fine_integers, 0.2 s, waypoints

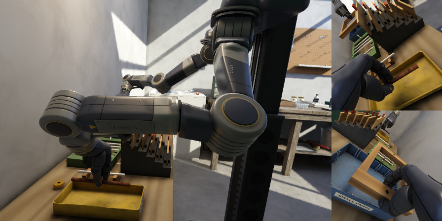R 558 -262 120, 0 21 -98, -2 98 21, 25, tips 15 26 124, 23 66 125, 7 66 125, -10 43 56, -22 42 51. L 408 354 78, 0 0 -100, -7 100 0, 5, tips 15 -37 124, 23 -57 126, 6 -57 125, -10 -43 56, -22 -42 51. Base. Camera 209 765 369, 9 -97 -21, -99 -10 7
55808,-26161,12008,305,-31208,-3385,2490,1484,2635,12375,2302,6617,12538,687,6633,12534,-989,4280,5562,-2211,4200,5063,40806,35383,7795,-1045,31393,-57,527,1507,-3672,12394,2309,-5697,12557,627,-5701,12519,-1030,-4287,5565,-2180,-4163,5052,0,0,0

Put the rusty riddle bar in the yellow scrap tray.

55759,-26227,12045,323,-31236,-3310,1038,1742,4982,11580,2128,5146,12051,591,5173,11866,-1008,4219,5605,-2177,4201,5057,40806,35383,3295,-1072,31454,-129,0,1701,-4915,11934,2192,-5000,12319,592,-5165,12283,-1066,-4235,5602,-2140,-4162,5059,-10,19,5
